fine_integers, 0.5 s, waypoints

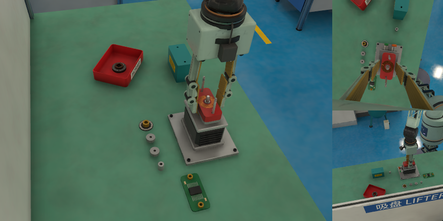R 555 412 142, 0 0 -100, -25 -97 0, 61. Base. Camera 102 818 732, 58 -36 -73, -50 -87 3
55499,41238,14157,-31141,3943,-9,6144,0,0,0

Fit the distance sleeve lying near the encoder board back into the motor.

55379,41625,22073,-31139,3941,-5,5841,6,2,1
